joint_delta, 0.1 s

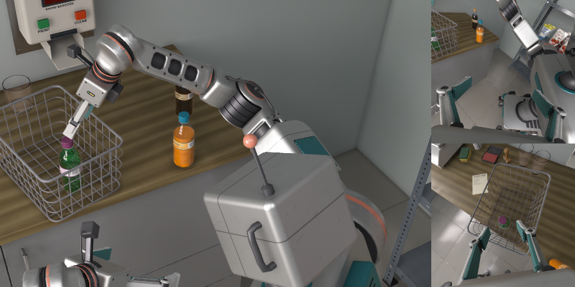R joints 139 26 -74 64 -139 124 -13, 785 -230 242, 45 6 -89, 14 -99 0, 70. L joints 106 34 -28 117 -93 109 -30, 435 79 245, -14 -80 -58, -99 7 14, 144. Torso joints 122. Camera 14 744 1243, 29 -69 -66, -91 -42 4

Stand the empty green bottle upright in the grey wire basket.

R545495484481511535474500
